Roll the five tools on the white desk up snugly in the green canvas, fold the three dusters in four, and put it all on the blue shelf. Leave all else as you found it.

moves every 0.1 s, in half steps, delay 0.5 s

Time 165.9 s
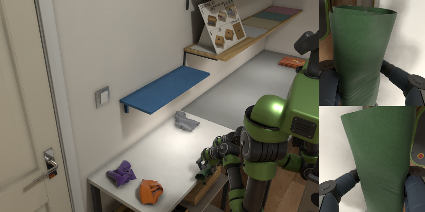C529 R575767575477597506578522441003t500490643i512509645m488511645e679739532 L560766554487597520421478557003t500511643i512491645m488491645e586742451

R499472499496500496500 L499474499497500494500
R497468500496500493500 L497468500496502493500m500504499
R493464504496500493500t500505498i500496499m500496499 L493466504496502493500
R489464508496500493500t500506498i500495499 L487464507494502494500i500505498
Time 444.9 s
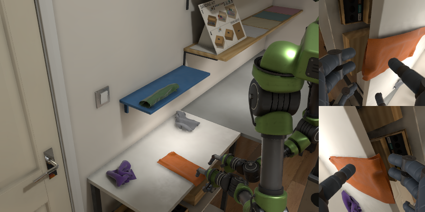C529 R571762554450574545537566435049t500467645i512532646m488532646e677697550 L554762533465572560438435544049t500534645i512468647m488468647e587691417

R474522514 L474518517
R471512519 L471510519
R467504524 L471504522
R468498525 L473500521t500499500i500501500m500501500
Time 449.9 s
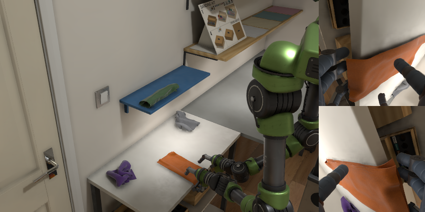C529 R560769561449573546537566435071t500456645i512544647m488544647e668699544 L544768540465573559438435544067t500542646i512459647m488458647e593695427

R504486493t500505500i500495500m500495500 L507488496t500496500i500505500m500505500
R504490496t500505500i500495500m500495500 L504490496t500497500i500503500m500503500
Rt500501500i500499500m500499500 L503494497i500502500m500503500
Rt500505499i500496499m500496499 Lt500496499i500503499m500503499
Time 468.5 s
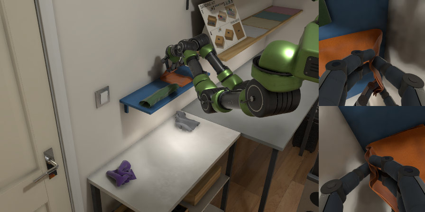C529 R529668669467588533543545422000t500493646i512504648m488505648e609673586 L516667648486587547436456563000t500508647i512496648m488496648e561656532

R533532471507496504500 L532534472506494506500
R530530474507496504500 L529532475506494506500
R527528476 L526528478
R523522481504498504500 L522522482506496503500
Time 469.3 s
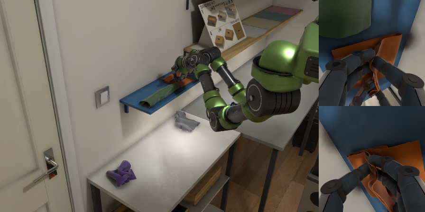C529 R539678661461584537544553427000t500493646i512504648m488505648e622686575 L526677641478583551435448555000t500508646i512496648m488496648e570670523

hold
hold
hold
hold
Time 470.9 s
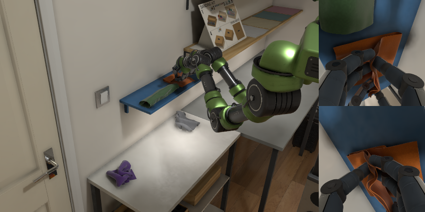C529 R538674662463585536543551425000t500493646i512504648m488505648e618683578 L525673642480584550435450557000t500508646i512496648m488496648e568666526

R500390497492510494500 L500392494492510494500
R511392489493508496500 L510392487
R520394481494506497500 L520394481496504496500
R530396474496506499500 L532398472496502496500
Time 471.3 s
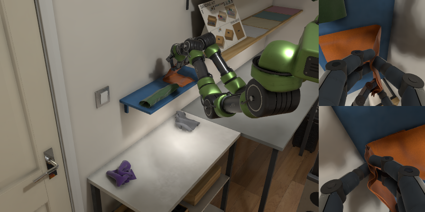C529 R533659666468589533540544420000t500493646i512504648m488505648e607671587 L520658646487587547437456564000t500508646i512496648m488496648e562654533

R539400468497506497500 L537400467
R546408464497506497500 L544408460497502497500
R552420458497506497500 L550420457497502497500
R559438451496504499500 L559438451496502499500
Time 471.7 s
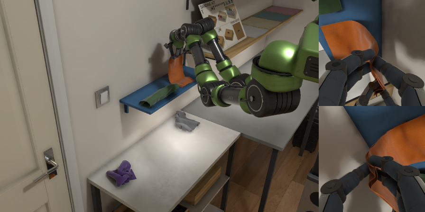C529 R534643665471591530538540416000t500493646i512504648m488505648e601661592 L521642645491589544439460568000t500508646i512496648m488496648e560644538

R567456446496504499500 L567456443494500497500
R577474439494502500500 L576476438
R583490436494502500500 L582490432497500497500
R584504435494502500500 L585504432497502497500
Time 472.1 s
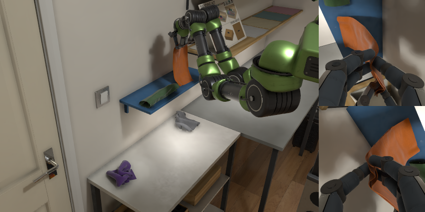C529 R540628660473592530536538415000t500493646i512504648m488505648e597655595 L527627640493590543438462569000t500508647i512496648m488496648e561640540

R582516435 L580516433
R576532440496502499500 L575530439496500499500
R569548445 L567546443
R557566453499504499500 L559564451
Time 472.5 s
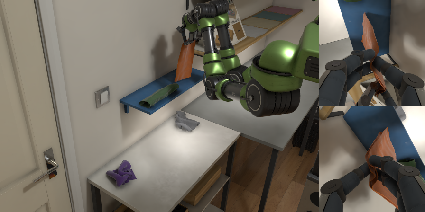C529 R551623652474592528534536413000t500493646i512504648m488505648e598656595 L539622632494591541438464570000t500508647i512496648m488496648e566642541

R547578463 L549578458499500499500
R534586472 L534584469
R522588482 L523586478
R511584489 L513580485t500491496i500508496
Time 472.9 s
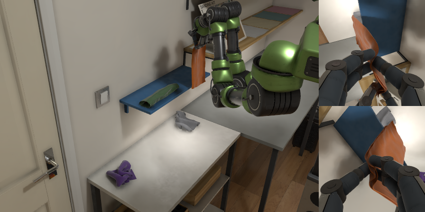C529 R563627643474593526533534412000t500493646i512504648m488505648e603662593 L551626623495591540438466570000t500508647i512496648m488496648e573651538

R506574494 L507570490t500490496i500509496m500509496
R503550497 L502548493t500489495
R501528499 Lt500488494i500511495m500510495
Lt500487494m500511495
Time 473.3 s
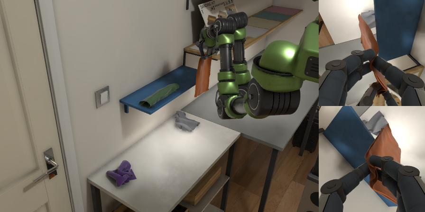C529 R569639638474593527532534412000t500493646i512504648m488505648e610674586 L557638618495592540438466571000t500508647i512496648m488496648e577662531

Lt500486493i500512494
L499498496
hold
Lt500486494
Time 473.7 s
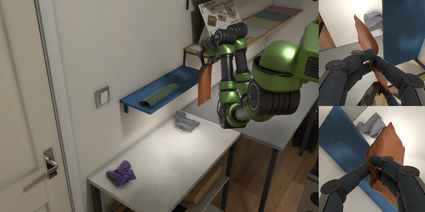C529 R570648638475593526532534412000t500493646i512504648m488505648e616680581 L558648617495592540438466571000t500508646i512496648m488496648e578668526

hold
hold
R490498507 L489496505
R479498515 L477498514
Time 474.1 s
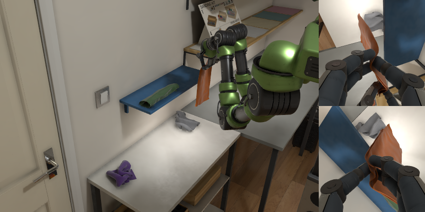C529 R570649638475593526532534412000t500493646i512504648m488505648e616681581 L558648617495592540438466571000t500508646i512496648m488496648e578668526

R466500525503498500500 L463498522501500501500
R457500530 L454498528
R450500535506498500500 L450498532503500503500
R447500537 L447498535
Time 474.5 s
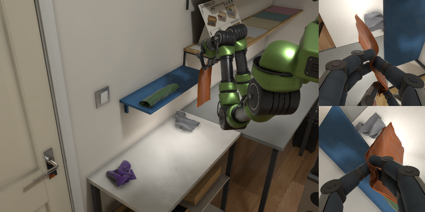C529 R570649638475593526532534412000t500493646i512504648m488505648e616681581 L558648617495592539438466571000t500508646i512496648m488496648e578668526

R446500539506498500500 L446496536504500501500
R446498539 L444496537504498501500
R444498540504496501500 L444494537504498501500
R444494540504496501500 L443492539506498503500
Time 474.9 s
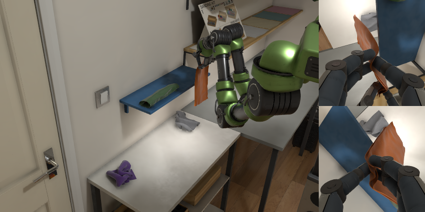C529 R564649642475593527533535412000t500493646i512504648m488505648e614679582 L552649622495592540438466571000t500508646i512496648m488496648e575666528

R444494540506496503500 L444492537
R444492540506496503500 L444490537504500504500
R446490539506496503500 L444488537504500504500
R446486539506496503500 L444484537
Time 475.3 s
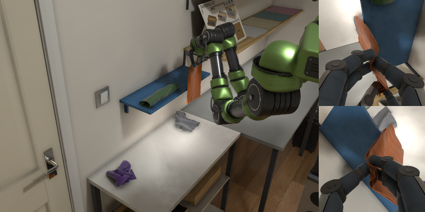C529 R555649649474592528534536413000t500493646i512504648m488505648e611676584 L544649628494591541438464570000t500508646i512496648m488496648e571662530

R447484537 L444482537504498501500
R447482537 L446478536
R450482535501498501500 L449478533
R454480533501496501500 L451476530501500501500
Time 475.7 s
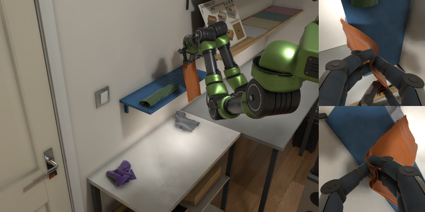C529 R547649655473592530536538415000t500493646i512504648m488505648e607672586 L535648634492590543438462569000t500508646i512496648m488496648e567658532

R459480529 L456478526
R467482524 L464480521
R479486515 L474484514
hold
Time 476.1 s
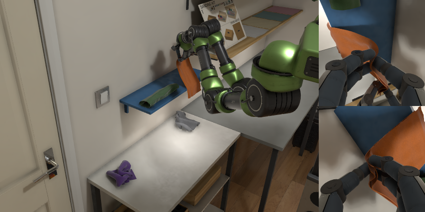C529 R538646662472591531537540416000t500493646i512504648m488505648e603666590 L527646641492590544438461568000t500508646i512496648m488496648e563651535

L493492498
hold
R500498497
hold
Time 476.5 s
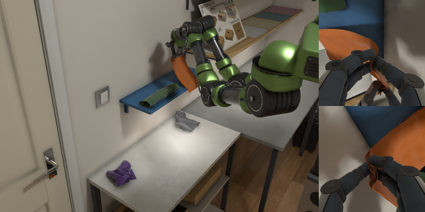C529 R532644666471591530538540417000t500493646i512504648m488505648e600661592 L521643645491590544439461568000t500508646i512496648m488496648e560645538

hold
hold
hold
hold
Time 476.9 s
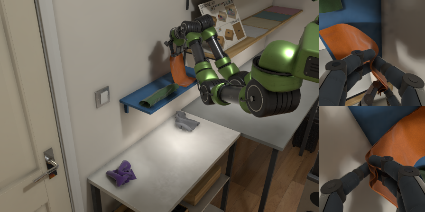C529 R532643667471591531538540417000t500493646i512504648m488505648e600660593 L521643645491589544439460568000t500508646i512496648m488496648e559645538

hold
hold
hold
hold
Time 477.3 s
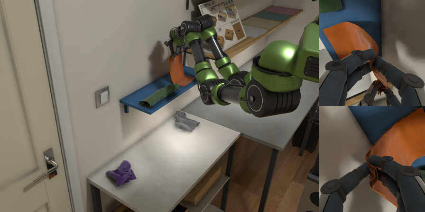C529 R531644667471591531538540417000t500493646i512504648m488505648e600660593 L521643645491589544439460568000t500508646i512496648m488496648e559645538

hold
R499504501 L494502500
R494510506 L489508505
R487520513500498500500 L480516514
R481526518 L474524519
R478532521 L470528524
R477534519500498500500 L470532524
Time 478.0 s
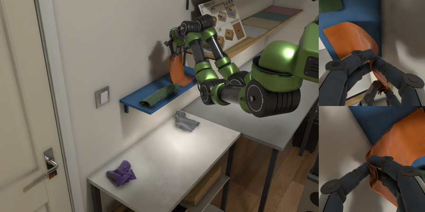C529 R531643667471591531538540417000t500493646i512504648m488505648e600660593 L521643645491589544439460568000t500508646i512496648m488496648e559645538

R478538518 L471534522
R479540515500498500500 L474538517501498501500
R480542514 L476540515
R481542512501496501500 L479542512t500488494i500510495m500510495
